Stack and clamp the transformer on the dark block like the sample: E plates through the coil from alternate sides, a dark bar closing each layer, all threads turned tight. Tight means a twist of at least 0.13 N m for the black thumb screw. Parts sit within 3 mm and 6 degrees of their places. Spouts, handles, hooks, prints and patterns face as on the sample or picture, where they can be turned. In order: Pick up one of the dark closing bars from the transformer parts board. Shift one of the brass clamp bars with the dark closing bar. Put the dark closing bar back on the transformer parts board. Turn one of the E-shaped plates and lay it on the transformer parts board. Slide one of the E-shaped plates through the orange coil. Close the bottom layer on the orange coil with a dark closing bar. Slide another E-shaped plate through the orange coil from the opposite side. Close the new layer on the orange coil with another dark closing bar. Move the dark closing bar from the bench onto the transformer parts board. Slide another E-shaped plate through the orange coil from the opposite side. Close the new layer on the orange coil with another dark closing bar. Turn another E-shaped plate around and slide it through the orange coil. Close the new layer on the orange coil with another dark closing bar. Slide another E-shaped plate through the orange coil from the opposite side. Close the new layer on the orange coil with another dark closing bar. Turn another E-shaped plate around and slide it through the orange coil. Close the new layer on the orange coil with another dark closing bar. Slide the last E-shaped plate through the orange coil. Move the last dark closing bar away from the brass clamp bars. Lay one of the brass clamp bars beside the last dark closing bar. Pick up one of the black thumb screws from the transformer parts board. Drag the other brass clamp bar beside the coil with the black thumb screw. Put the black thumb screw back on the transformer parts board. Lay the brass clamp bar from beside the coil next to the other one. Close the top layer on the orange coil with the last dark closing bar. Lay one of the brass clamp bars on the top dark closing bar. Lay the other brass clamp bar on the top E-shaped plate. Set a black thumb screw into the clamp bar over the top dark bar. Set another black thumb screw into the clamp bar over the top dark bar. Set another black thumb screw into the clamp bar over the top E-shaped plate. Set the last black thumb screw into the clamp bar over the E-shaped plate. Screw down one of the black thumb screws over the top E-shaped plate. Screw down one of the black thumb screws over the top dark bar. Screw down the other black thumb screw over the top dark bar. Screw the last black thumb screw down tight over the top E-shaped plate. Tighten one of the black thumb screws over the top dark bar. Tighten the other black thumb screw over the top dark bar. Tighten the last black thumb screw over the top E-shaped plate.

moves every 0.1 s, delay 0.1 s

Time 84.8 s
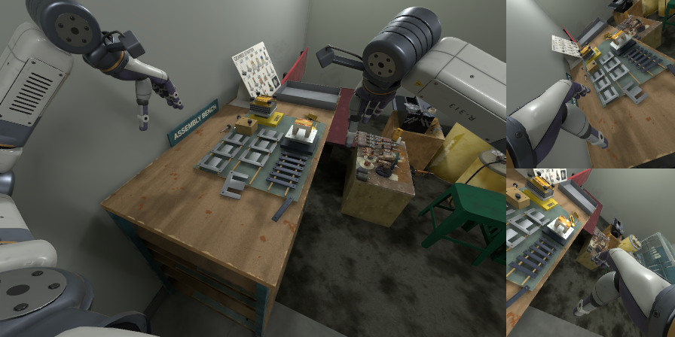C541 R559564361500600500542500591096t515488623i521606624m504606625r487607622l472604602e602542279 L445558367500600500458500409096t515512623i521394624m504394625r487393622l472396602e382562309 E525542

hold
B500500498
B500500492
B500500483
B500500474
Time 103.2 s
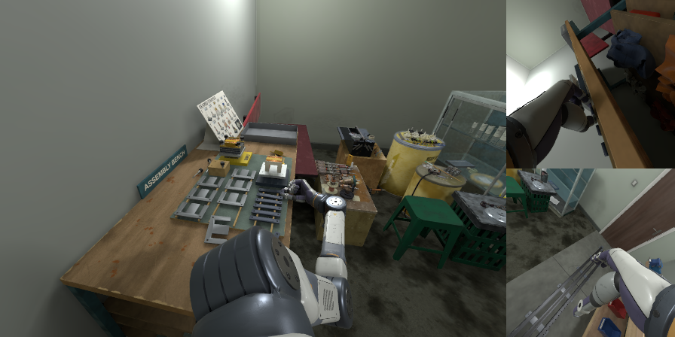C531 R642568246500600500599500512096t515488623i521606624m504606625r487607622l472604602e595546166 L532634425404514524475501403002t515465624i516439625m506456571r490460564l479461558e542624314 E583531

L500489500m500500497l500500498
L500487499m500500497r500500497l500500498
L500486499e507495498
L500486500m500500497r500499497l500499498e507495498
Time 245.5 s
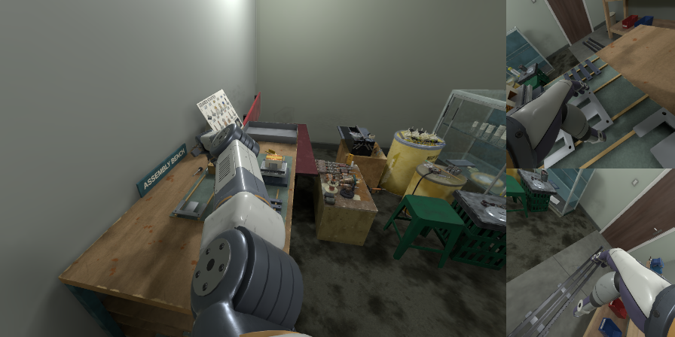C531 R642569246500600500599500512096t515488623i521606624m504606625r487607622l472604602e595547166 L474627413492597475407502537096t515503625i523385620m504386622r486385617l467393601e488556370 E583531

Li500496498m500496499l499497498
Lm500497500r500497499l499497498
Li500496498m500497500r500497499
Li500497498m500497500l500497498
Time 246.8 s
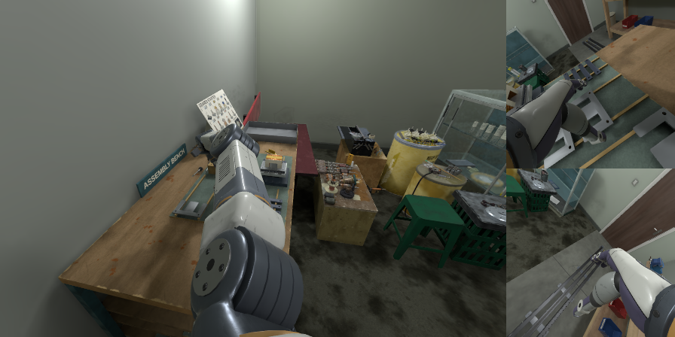C531 R642569246500600500599500512096t515488623i521606624m504606625r487607622l472604602e595547166 L474627413492597475407502537096t515503624i523376615m504373620r485375614l465385594e488557370 E583531

L500509500l499497497
L503506500
L505503499i500499499l499497497
L505501499500501500500l499498497
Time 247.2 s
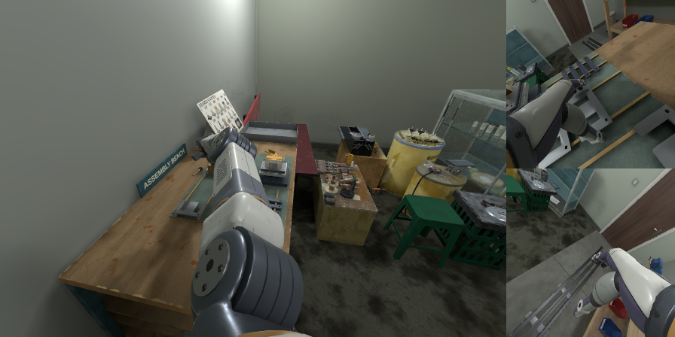C531 R642569246500600500599500512096t515488623i521606624m504606625r487607622l472604602e595547166 L475631413492597475407502537096t515503624i523374613m504373620r485375614l463382591e487558369 E583531

Ll499498498
Ll499498497
Ll499497496
Lm500506502r501505503l500498497
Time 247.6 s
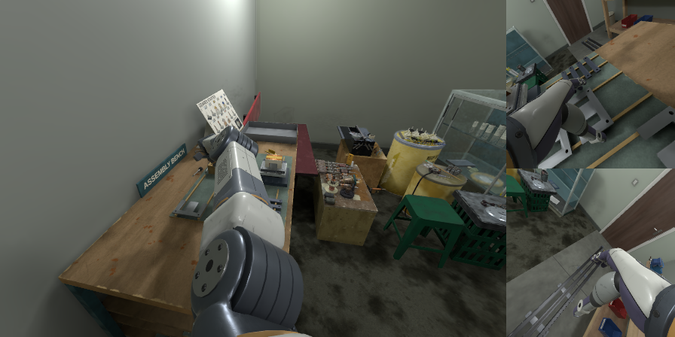C531 R642569246500600500599500512096t515488623i521606624m504606625r487607622l472604602e595547166 L476631413492597475407502538096t515503624i523373613m504373620r485375614l462379588e488558370 E583531

Li500501501m500507503r502507503l500498498
Lm500507503r501507503
Lm500507503r501507503
Lm500507502r500507503
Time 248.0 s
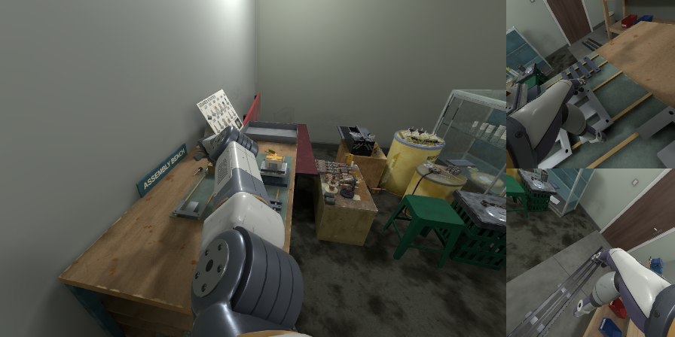C531 R642569246500600500599500512096t515488623i521606624m504606625r487607622l472604602e595547166 L476631413492597475407502537096t515503624i523373613m504380623r487382617l462376585e488558370 E583531

Li500499499m500507502r500507503
Lm500507502r500507503
Lm499507502r501507502
Lm499507502r501507502
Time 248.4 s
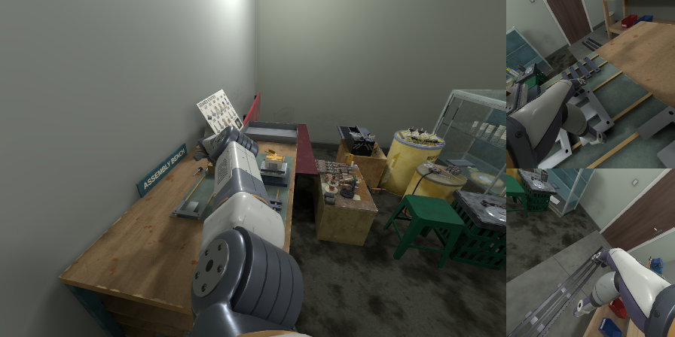C531 R642569246500600500599500512096t515488623i521606624m504606625r487607622l472604602e595547166 L476631413492597475407502537096t515505624i523373613m504385625r487388620l462376585e488558370 E583531

Li500501501m499507502r501507502
Lm500507502r501507502
Lm500506501r501507502
hold
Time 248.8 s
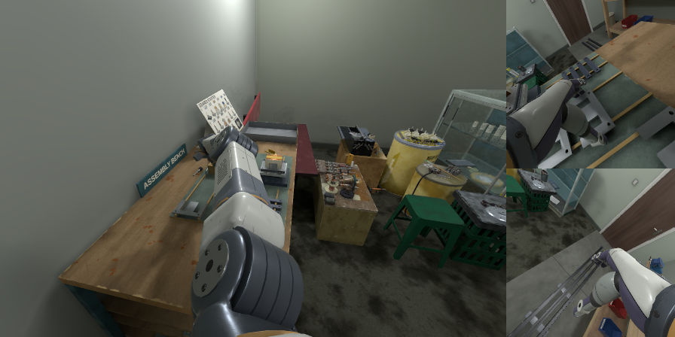C531 R642569246500600500599500512096t515488623i521606624m504606625r487607622l472604602e595547166 L476631413493597475407503538096t515508623i523373613m503389626r487392621l462376585e487558370 E583531

hold
hold
hold
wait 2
L500494502500497501500
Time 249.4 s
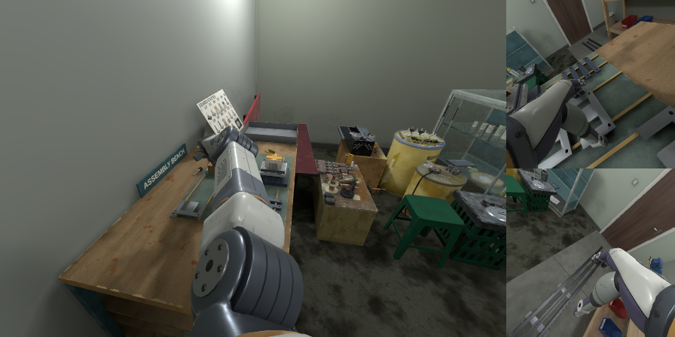C531 R642569246500600500599500512096t515488623i521606624m504606625r487607622l472604602e595547166 L476631413493597475407503537096t516509623i523374613m503390626r487393622l462376585e487558370 E583531

L501487503500493501500
L504483505500488500500
L506481507499483500500
L508479509499477500500
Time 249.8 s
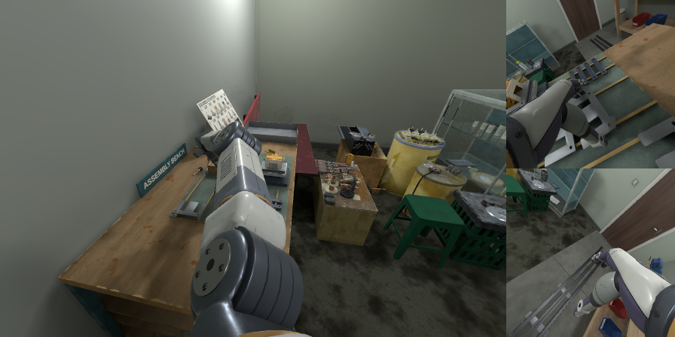C531 R642569246500600500599500512096t515488623i521606624m504606625r487607622l472604602e595547166 L477626414496596474403502525096t516510623i523374613m503390626r487394622l462376585e489555370 E583531

L509477511499473500500
L511475513498469500500e516478498
L512474514498467500500
L513473514499466499500
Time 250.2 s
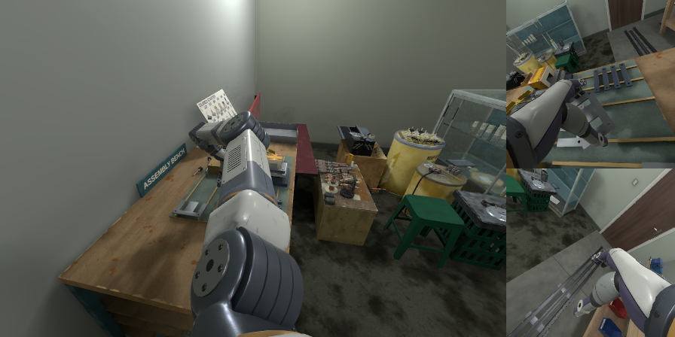C531 R642569246500600500599500512096t515488623i521606624m504606625r487607622l472604602e595547166 L482616419507596472401502484096t516510623i523374613m503390626r487394622l462376585e495549369 E583531

L512473513499467499500
L513473514499467499500
L513474515499467499500
L515476516499466499500e526471489
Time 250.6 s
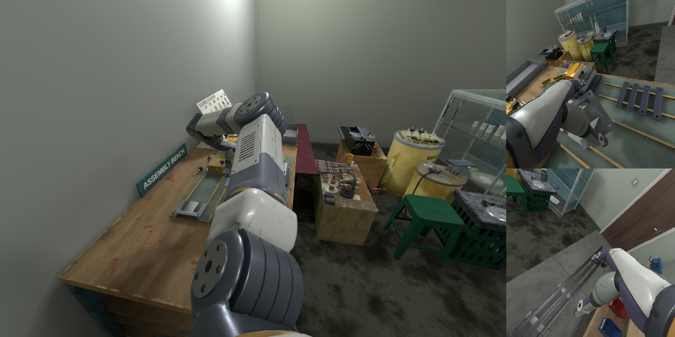C531 R642569246500600500599500512096t515488623i521606624m504606625r487607622l472604602e595547166 L487605426521595477421503439096t516510623i523374613m503390626r487394622l462376585e504538368 E583531

L516479516499467499500
L519486519499466498500
L521494521500466499500
L523499522500466499500
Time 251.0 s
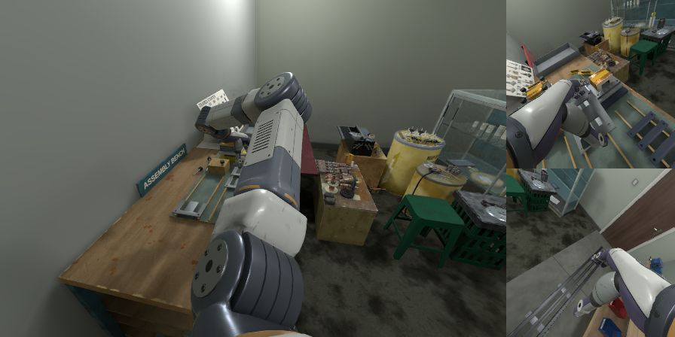C531 R642569246500600500599500512096t515488623i521606624m504606625r487607622l472604602e595547167 L495598434532594489459504409096t516510623i523374613m503390626r487394622l462376585e516527363 E583531

L523500522500467499500
L523500522500467498500e531494485
L523499522501467499500e531497485
L523498522501466499500e533502485
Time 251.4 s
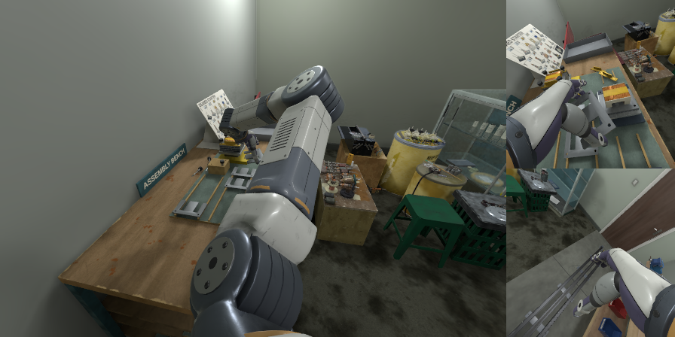C531 R642569246500600500599500512096t515488623i521606624m504606625r487607622l472604602e595547166 L505598444536593506507503400096t516510623i523374613m503390626r487394622l462376585e529524357 E583531

L523499522501466499500e533509486
L521500520501470499500
L520499518501473499500
L517498517501475500500
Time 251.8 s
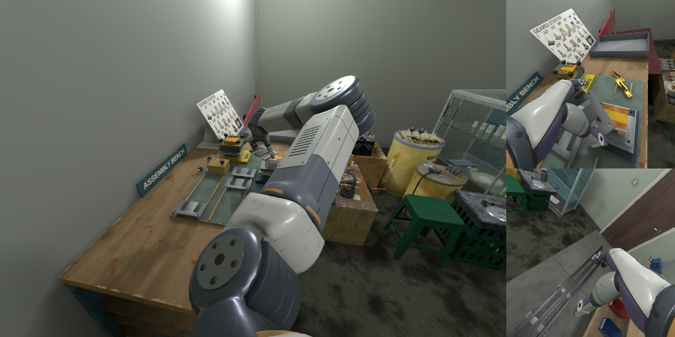C531 R642569246500600500599500512096t515488623i521606624m504606625r487607622l472604602e595547166 L514598453531592522551504414096t516510623i523374613m503390626r487394622l462376585e542527351 E583531

L517498517502476499500
L517499517502476499500e521561498
Re500501500 L518499517501475499500e510566502
L518500519501473499500e492560510
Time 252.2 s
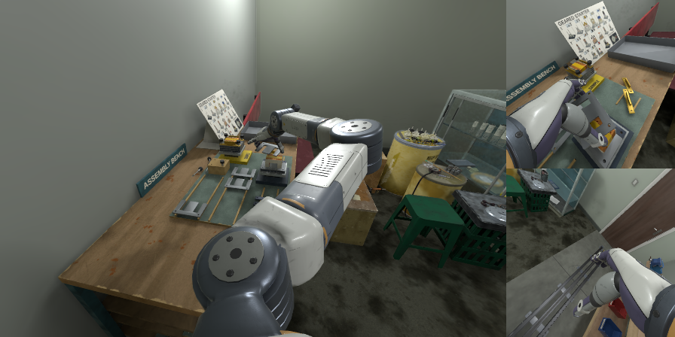C531 R642569246500600500599500512096t515488623i521606624m504606625r487607622l472604602e595547166 L521598460522592533576505436096t516510623i523374613m503390626r487394622l462376585e553545349 E583531

L517501521502473499500e474542521
L512502521502482499500e467517524
L508502521501492499500
L507502520501497499500
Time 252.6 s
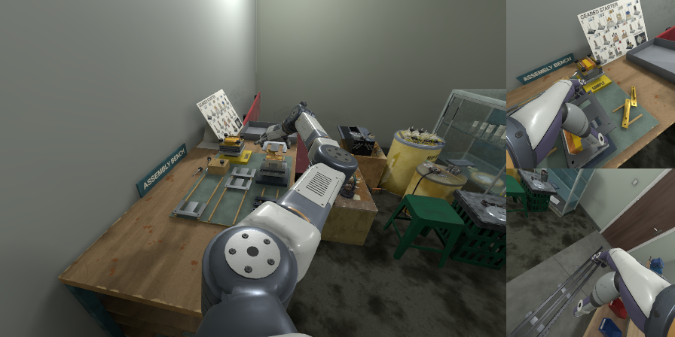C531 R642569246500600500599500512096t515488623i521606624m504606625r487607622l472604602e595547166 L527599469510591540592506462096t516510623i523374613m503390626r487394622l462376585e545564355 E583531

L505505513
L503507506502500499500
L502509502
L502510500502501499500
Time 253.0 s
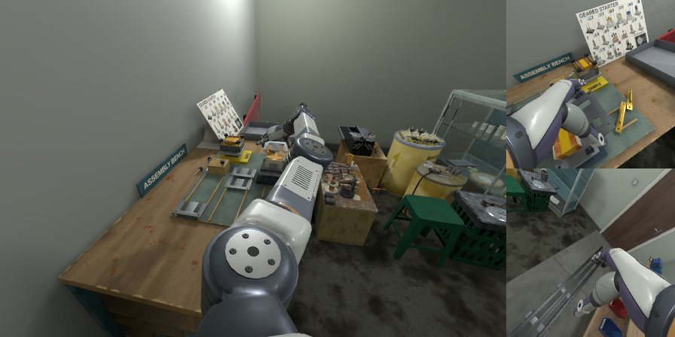C531 R642569246500600500599500512096t515488623i521606624m504606625r487607622l472604602e595547166 L528602474510590542593506464096t516510623i523374613m503390626r487394622l462376585e533562362 E583531

L501512500
L500512500
L499512500
L499512499
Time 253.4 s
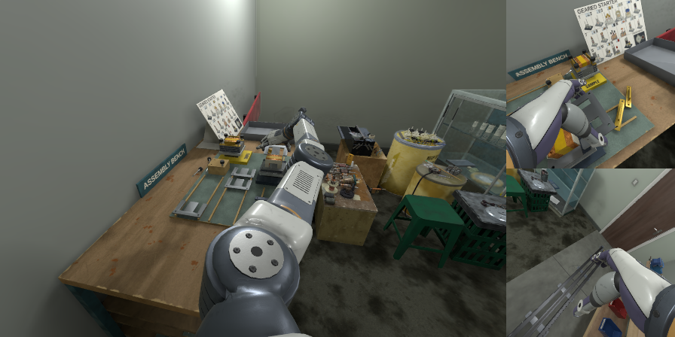C531 R642569246500600500599500512096t515488623i521606624m504606625r487607622l472604602e595547166 L528607474511590543593506464096t516510623i523374613m503390626r487394622l462376585e533566362 E583531

L500511498499499500500
L500508497
L499505497499500501500
L500503498
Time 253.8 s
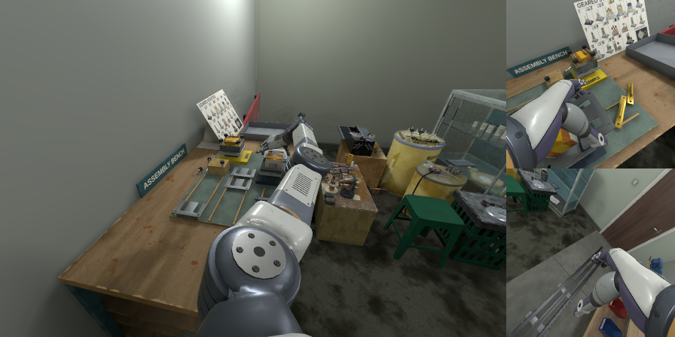C531 R642569246500600500599500512096t515488623i521606624m504606625r487607622l472604602e595547166 L528611474511590542593505464096t516510623i523374613m503390626r487394622l462376585e532568362 E583531

L501501499499500500500
hold
hold
hold
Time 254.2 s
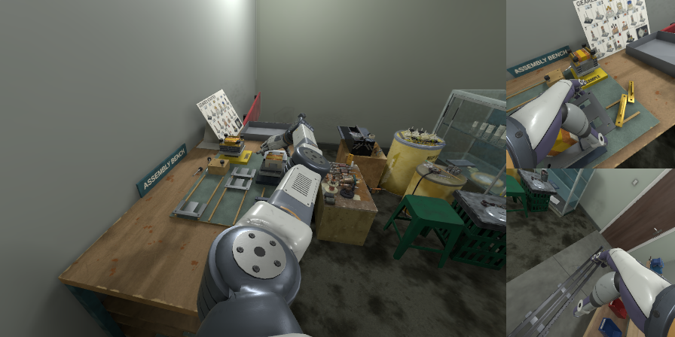C531 R642569246500600500599500512096t515488623i521606624m504606625r487607622l472604602e595547166 L528612473511591541593505464096t516510623i523374613m503390626r487394622l462376585e532568362 E583531

hold
hold
L500498499
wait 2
L500499499
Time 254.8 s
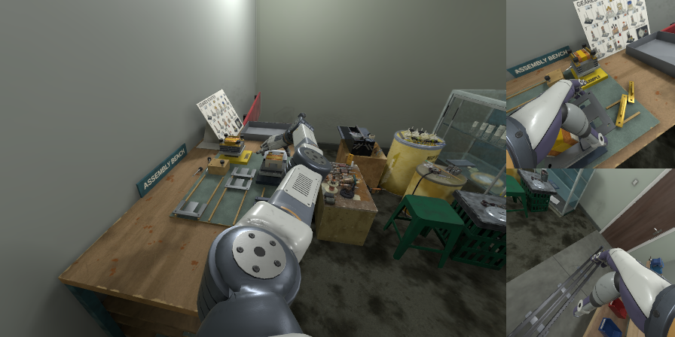C531 R642569246500600500599500512096t515488623i521606624m504606625r487607622l472604602e595547166 L528612473511591541593505464096t516510623i523374613m503390626r487394622l462376585e533568362 E583531

hold
L500500499
L499501498499500501500
L498502496498499502500
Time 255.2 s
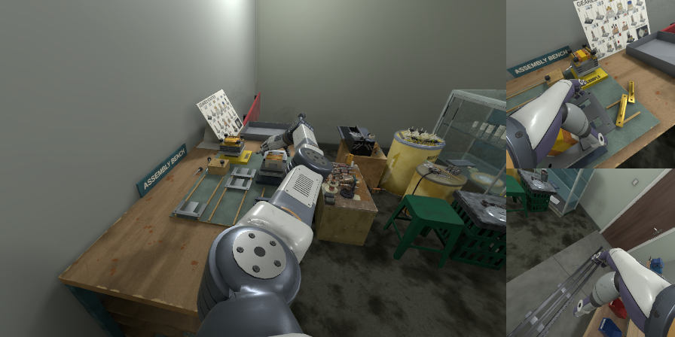C531 R642569246500600500599500512096t515488623i521606624m504606625r487607622l472604602e595547166 L528612473510591541593505464096t516510623i523374613m503390626r487394622l462376585e533569361 E583531

L498501495497499502500
L498501493495500502500
L498501491493500502500
L498502488491500502500
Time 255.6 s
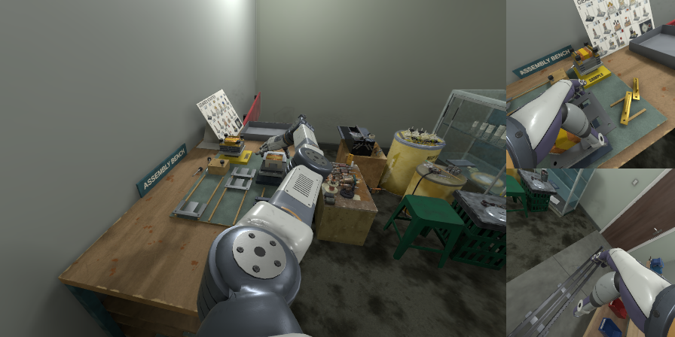C531 R642569246500600500599500512096t515488623i521606624m504606625r487607622l472604602e595547166 L527613470508593536593506464096t516510623i523374613m503391626r487394622l462376585e533569361 E583531

L497502485491500501500
L496502483493500501500
L497500483496500501500e526504485
L497500484
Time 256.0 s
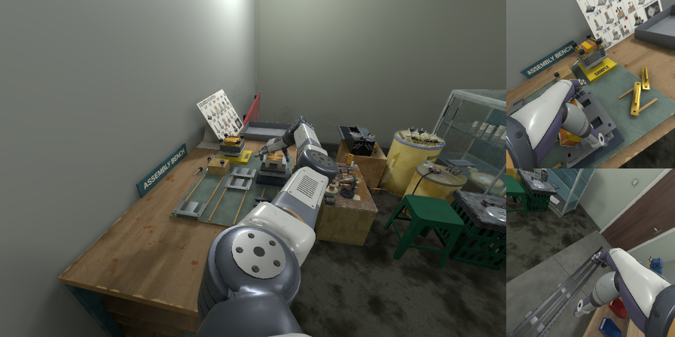C531 R642569246500600500599500512096t515488623i521606624m504606625r487607622l472604602e595547166 L526615464506597526593504464096t516510623i523374613m503391626r487394622l462376585e536569360 E583531

L498500487
L498501491
L499501496
L500501498
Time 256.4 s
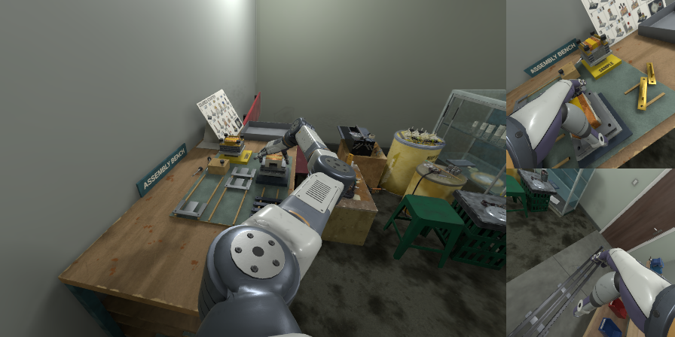C531 R642569246500600500599500512096t515488623i521606624m504606625r487607622l472604602e595547166 L525615459506597525593504464096t516510623i523374613m503391626r487394622l462376585e545570355 E583531

hold
hold
hold
Lt501500500i500499499m500493498r499493498
Lt501500500
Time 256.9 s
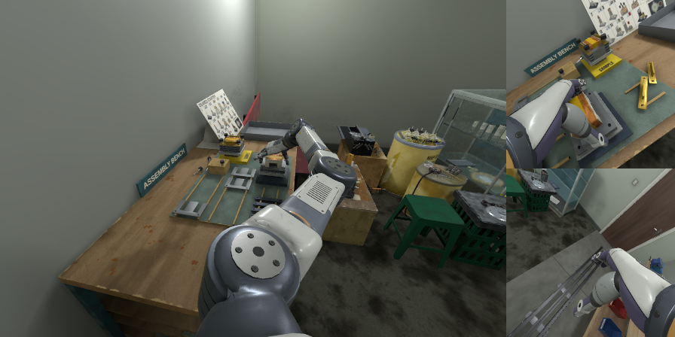C531 R642569246500600500599500512096t515488623i521606624m504606625r487607622l472604602e595547166 L525615459506597525593504464096t516510623i523374614m503391626r487394622l462376585e545571354 E583531

Lt499500500m500493498r498493498
L500500500t499500500m500496499r499493497
Lm500498500r500496498
hold
